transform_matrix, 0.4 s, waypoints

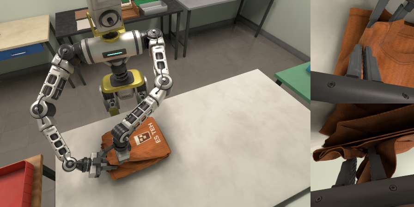R 516 -136 64, 9 88 -47, -100 9 -3, 21. L 529 -95 124, 12 -22 -97, -98 -17 -9, 5. Base. Camera 862 19 912, -61 14 -78, 27 96 -4
right matrix: -0.015 -0.996 0.090 0.516 -0.472 0.087 0.877 -0.136 -0.881 -0.030 -0.471 0.064; gripper: 0.021
left matrix: 0.148 -0.981 0.124 0.529 -0.959 -0.173 -0.224 -0.095 0.242 -0.086 -0.967 0.124; gripper: 0.005
base: 0.000 0.000 0.000

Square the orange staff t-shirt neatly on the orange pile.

right matrix: -0.019 -0.996 0.093 0.514 -0.471 0.091 0.878 -0.142 -0.882 -0.027 -0.470 0.070
left matrix: 0.150 -0.981 0.125 0.529 -0.959 -0.175 -0.223 -0.095 0.241 -0.087 -0.967 0.124; gripper: 0.002
